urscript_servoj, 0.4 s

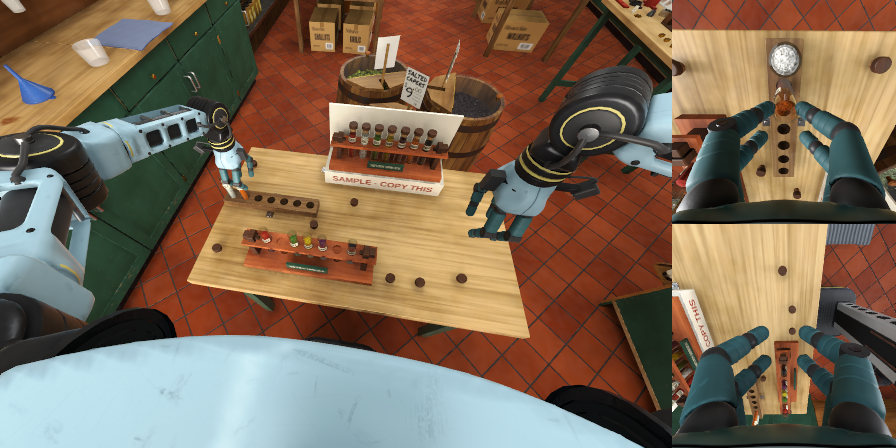R joints 119 63 -113 126 -78 85 61, 384 -221 312, 0 0 -100, -100 2 0, 30, tips 19 -23 131, 19 23 131, -19 23 131, -19 -23 131. L joints 79 48 -100 62 -88 70 14, 558 373 125, 0 0 -100, 100 0 0, 20, tips 19 19 132, 19 -17 132, -19 -26 131, -19 26 131. Torso joints 803. Base. Head 9 59. Camera 120 11 687, 50 8 -86, 16 -99 0
servoj([2.0791, 1.1033, -1.9747, 2.2022, -1.3618, 1.4861, 1.0601]) # right
rq_move(186) # right
set_thumb([0.019, -0.023, 0.131]) # right
set_index([0.019, 0.023, 0.131]) # right
set_middle([-0.019, 0.023, 0.131]) # right
set_ring([-0.019, -0.023, 0.131]) # right
servoj([1.3777, 0.8325, -1.7438, 1.0841, -1.5357, 1.2242, 0.2530]) # left
rq_move(210) # left
set_thumb([0.019, 0.019, 0.132]) # left
set_index([0.019, -0.017, 0.132]) # left
set_middle([-0.019, -0.026, 0.131]) # left
set_ring([-0.019, 0.026, 0.131]) # left
set_torso([0.803])
set_base([0.000, 0.000, 0.0000])
set_head([0.1584, 1.0373])

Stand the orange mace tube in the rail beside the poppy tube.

servoj([2.0801, 1.1045, -1.9742, 2.2036, -1.3614, 1.4869, 1.0604]) # right
rq_move(187) # right
set_index([0.019, 0.024, 0.131]) # right
set_middle([-0.019, 0.022, 0.130]) # right
set_ring([-0.019, -0.022, 0.130]) # right
servoj([1.4400, 0.8665, -1.7483, 1.1415, -1.5288, 1.2769, 0.2724]) # left
rq_move(244) # left
set_thumb([0.019, 0.011, 0.130]) # left
set_index([0.019, -0.007, 0.129]) # left
set_head([0.1603, 1.0367])
